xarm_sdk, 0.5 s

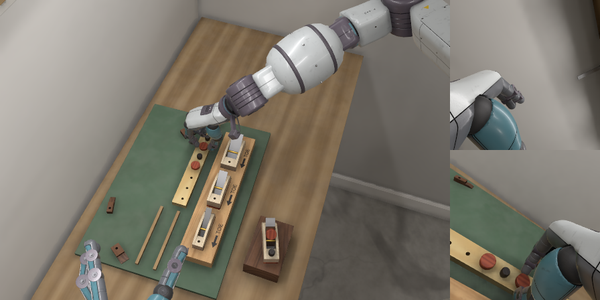R 723 -270 51, -1 -1 -100, 100 8 -1, 10, tips 22 36 154, 24 80 155, 9 54 93. L 610 221 428, 33 -93 17, -94 -34 1, 119, tips 22 14 152, 30 -130 154, 6 -130 154. Base. Camera 369 444 1130, 22 -54 -81, -92 -38 1
right.set_servo_cartesian([722.8, -269.6, 50.9, -179.4, 0.3, 94.3])
right.set_gripper_position(74)
right.move_thumb(21.6, 36.2, 153.7)
right.move_index(23.8, 79.5, 155.0)
right.move_middle(8.7, 54.4, 92.8)
left.set_servo_cartesian([610.0, 221.1, 427.6, 1.9, -80.1, 107.8])
left.set_gripper_position(850)
left.move_thumb(21.5, 13.7, 151.9)
left.move_index(29.9, -129.6, 153.6)
left.move_middle(5.8, -130.1, 154.5)
base.move(0.0, 0.0, 0.0)

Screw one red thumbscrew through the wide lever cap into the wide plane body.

right.set_servo_cartesian([722.9, -269.7, 50.7, -179.4, 0.3, 94.3])
right.set_gripper_position(0)
right.move_thumb(22.6, 49.2, 149.2)
right.move_index(25.5, 66.1, 150.5)
right.move_middle(8.7, 53.8, 85.4)
left.set_servo_cartesian([610.1, 221.1, 427.4, 2.1, -80.1, 107.7])
base.move(-0.1, -0.1, 0.0)
